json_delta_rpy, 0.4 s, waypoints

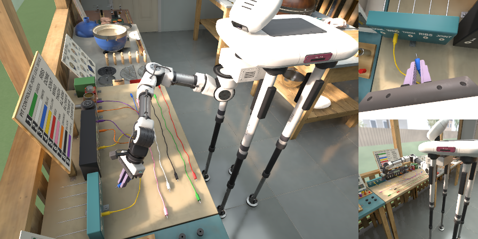R 795 317 83, 46 17 -87, 35 -94 0, 11. Base. Camera 766 849 882, -25 -70 -67, -96 29 5

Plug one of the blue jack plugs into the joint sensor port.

{"arm": {"position": {"x": 22.7, "y": -5.1, "z": -3.4}, "rotation": {"roll": 0.1, "pitch": 0.1, "yaw": -14.1}, "grip": 0.00}, "base": {"forward": 0.4, "left": 0.0, "turn_left": 0.0}}
